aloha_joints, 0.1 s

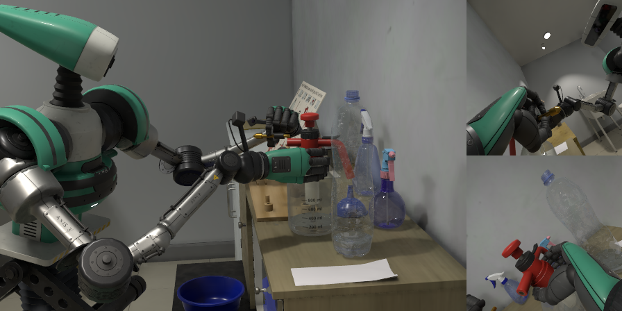R joints 57 15 -53 104 6 -40 120, 583 153 1040, 25 96 -14, 97 -24 7, 51, tips 14 12 124, 21 78 125, 4 78 126, -13 78 122, -28 85 109. L joints 36 48 -1 92 144 -82 -60, 474 225 1064, -2 -88 -47, -10 47 -88, 0, tips 18 -35 106, 20 -54 108, 7 -44 64, -10 -42 58, -22 -41 52. Torso joints 193. Base. Camera 806 -1167 1331, -29 94 -21, 96 28 -5
[0.626, 0.831, -0.019, 1.602, 2.520, -1.423, -1.043, 0.00, 0.018, -0.035, 0.106, 0.020, -0.054, 0.108, 0.007, -0.044, 0.064, -0.010, -0.042, 0.058, -0.022, -0.041, 0.052, 0.987, 0.260, -0.917, 1.816, 0.108, -0.693, 2.086, 0.53, 0.014, 0.012, 0.124, 0.021, 0.078, 0.125, 0.004, 0.078, 0.126, -0.013, 0.078, 0.122, -0.028, 0.085, 0.109, 0.193, 0.000, 0.000, 0.000]

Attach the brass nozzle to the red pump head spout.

[0.566, 0.831, 0.008, 1.691, 2.518, -1.374, -1.026, 0.00, 0.018, -0.039, 0.105, 0.020, -0.051, 0.106, 0.006, -0.044, 0.065, -0.010, -0.042, 0.058, -0.021, -0.041, 0.052, 0.983, 0.264, -0.919, 1.809, 0.109, -0.670, 2.082, 0.38, 0.016, 0.028, 0.122, 0.021, 0.069, 0.124, 0.004, 0.072, 0.124, -0.013, 0.077, 0.121, -0.028, 0.085, 0.109, 0.193, 0.000, 0.000, 0.000]
